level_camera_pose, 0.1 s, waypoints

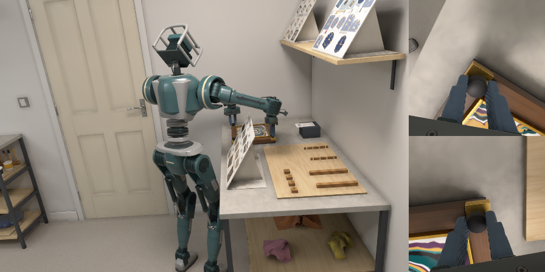R 364 709 1945, 0 100 0, 3 0 -100, 23. L 136 711 2259, 0 100 0, 96 0 28, 23. Base. Camera 770, -3 33 94, 99 11 0
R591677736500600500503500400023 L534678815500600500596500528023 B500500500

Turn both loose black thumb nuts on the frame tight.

R591677736500600500503500400034 L534678815500600500596500528034
